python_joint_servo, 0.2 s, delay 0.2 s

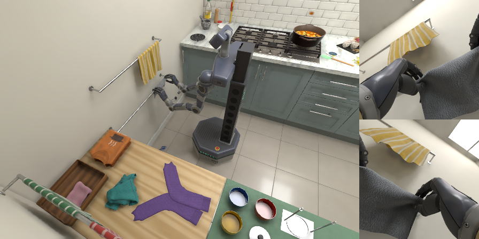R joints -11 23 0 38 0 68 0, 638 -84 761, 98 19 4, -4 0 100, 18, tips 14 29 125, 21 62 127, 4 63 127, -14 59 124, -28 58 109. L joints -18 20 17 42 -10 68 4, 630 111 758, 99 -15 4, 4 0 -100, 14, tips 15 -34 125, 22 -63 126, 4 -63 125, -13 -60 121, -28 -58 109. Torso joints 432. Base. Camera -277 1235 1899, 34 -57 -75, -89 -46 -6
right.servo_j([-0.192, 0.396, -0.006, 0.671, 0.000, 1.194, -0.008])
right.gripper.move(0.018)
right.move_thumb(0.014, 0.029, 0.125)
right.move_index(0.021, 0.062, 0.127)
right.move_middle(0.004, 0.063, 0.127)
right.move_ring(-0.014, 0.059, 0.124)
right.move_little(-0.028, 0.058, 0.109)
left.servo_j([-0.313, 0.352, 0.302, 0.735, -0.179, 1.183, 0.063])
left.gripper.move(0.014)
left.move_thumb(0.015, -0.034, 0.125)
left.move_index(0.022, -0.063, 0.126)
left.move_middle(0.004, -0.063, 0.125)
left.move_ring(-0.013, -0.060, 0.121)
left.move_little(-0.028, -0.058, 0.109)
torso.move(0.432)
base.move(0.000, 0.000, 0.000)

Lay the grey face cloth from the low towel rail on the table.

right.servo_j([-0.198, 0.380, -0.005, 0.672, 0.006, 1.197, -0.011])
right.gripper.move(0.000)
right.move_thumb(0.016, 0.045, 0.121)
right.move_index(0.020, 0.050, 0.123)
right.move_middle(0.005, 0.054, 0.123)
right.move_ring(-0.012, 0.052, 0.121)
right.move_little(-0.028, 0.056, 0.109)
left.servo_j([-0.315, 0.351, 0.303, 0.732, -0.176, 1.181, 0.062])
left.gripper.move(0.000)
left.move_thumb(0.016, -0.048, 0.120)
left.move_index(0.021, -0.052, 0.123)
left.move_middle(0.004, -0.058, 0.124)
left.move_ring(-0.012, -0.059, 0.121)
left.move_little(-0.028, -0.057, 0.109)
